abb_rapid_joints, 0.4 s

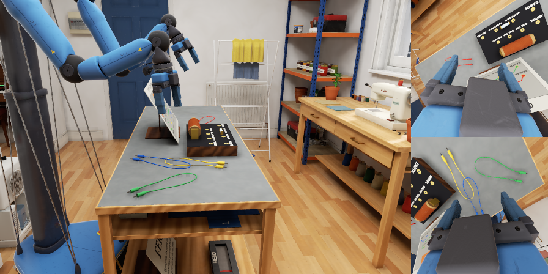R joints -9 28 86 0 -106 22, 612 -131 259, 14 2 -99, -23 -97 -5, 94. L joints 17 17 120 0 -109 -39, 549 361 367, 46 15 -88, -29 -91 -30, 94. Torso joints 845. Base. Camera 988 -1143 493, -22 92 -31, 97 24 1
T_ROB_R: MoveAbsJ [-9.1,27.8,86.1,-0.2,-105.6,22.4], vmax, fine, tool0;
T_ROB_R: g_MoveTo 94.0;
T_ROB_L: MoveAbsJ [17.0,17.2,120.4,-0.4,-108.9,-38.6], vmax, fine, tool0;
T_ROB_L: g_MoveTo 94.0;
Set_torso [845.0];
Set_base [0.0,0.0,0.0];

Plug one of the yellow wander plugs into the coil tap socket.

T_ROB_R: MoveAbsJ [-8.4,27.8,85.8,0.2,-105.4,21.9], vmax, fine, tool0;
T_ROB_L: MoveAbsJ [16.0,17.3,120.5,-1.2,-109.1,-38.1], vmax, fine, tool0;
Set_base [5.2,-22.2,0.0];
